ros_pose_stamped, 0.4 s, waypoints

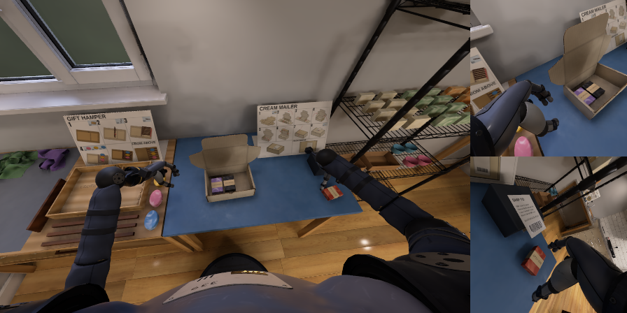R 432 -483 102, -30 -8 -95, 32 -95 -2, 96, tips 15 -9 124, 24 104 125, 6 103 125, -10 40 66, -21 39 60. L 473 221 179, -8 -42 -91, -98 19 0, 36, tips 15 -21 124, 23 -72 125, 6 -72 125, -10 -40 66, -21 -39 59. Base. Head -5 52. Camera 125 -7 754, 61 -5 -79, -9 -100 0
right_pose: {position: {x: 0.4324, y: -0.4833, z: 0.1023}, orientation: {x: 0.974, y: 0.162, z: -0.157, w: 0.017}}
right_gripper: {position: 0.0960}
right_thumb: {thumb_x: 0.0152, thumb_y: -0.0095, thumb_z: 0.1239}
right_index: {index_x: 0.0237, index_y: 0.1036, index_z: 0.1249}
right_middle: {middle_x: 0.0065, middle_y: 0.1034, middle_z: 0.1252}
right_ring: {ring_x: -0.0099, ring_y: 0.0399, ring_z: 0.0658}
right_little: {little_x: -0.0215, little_y: 0.0388, little_z: 0.0595}
left_pose: {position: {x: 0.4731, y: 0.2212, z: 0.1794}, orientation: {x: 0.623, y: -0.752, z: 0.139, w: 0.167}}
left_gripper: {position: 0.0362}
left_thumb: {thumb_x: 0.0152, thumb_y: -0.0209, thumb_z: 0.1242}
left_index: {index_x: 0.0233, index_y: -0.0720, index_z: 0.1248}
left_middle: {middle_x: 0.0060, middle_y: -0.0722, middle_z: 0.1250}
left_ring: {ring_x: -0.0097, ring_y: -0.0404, ring_z: 0.0662}
left_little: {little_x: -0.0213, little_y: -0.0390, little_z: 0.0595}
base: {forward: 0.0000, left: 0.0000, turn_left: 0.000}
head: {pan: -0.088, tilt: 0.909}

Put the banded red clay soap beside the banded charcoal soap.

right_pose: {position: {x: 0.4257, y: -0.5272, z: 0.0609}, orientation: {x: 0.979, y: 0.114, z: -0.169, w: 0.020}}
right_gripper: {position: 0.0954}
right_thumb: {thumb_x: 0.0152, thumb_y: -0.0096, thumb_z: 0.1241}
right_index: {index_x: 0.0236, index_y: 0.1034, index_z: 0.1246}
right_middle: {middle_x: 0.0065, middle_y: 0.1033, middle_z: 0.1252}
right_ring: {ring_x: -0.0099, ring_y: 0.0400, ring_z: 0.0653}
right_little: {little_x: -0.0206, little_y: 0.0390, little_z: 0.0598}
left_pose: {position: {x: 0.4731, y: 0.2212, z: 0.1791}, orientation: {x: 0.623, y: -0.752, z: 0.139, w: 0.167}}
left_gripper: {position: 0.0365}
left_thumb: {thumb_x: 0.0154, thumb_y: -0.0207, thumb_z: 0.1242}
left_index: {index_x: 0.0232, index_y: -0.0715, index_z: 0.1251}
left_middle: {middle_x: 0.0060, middle_y: -0.0724, middle_z: 0.1251}
left_ring: {ring_x: -0.0098, ring_y: -0.0405, ring_z: 0.0660}
left_little: {little_x: -0.0210, little_y: -0.0389, little_z: 0.0598}
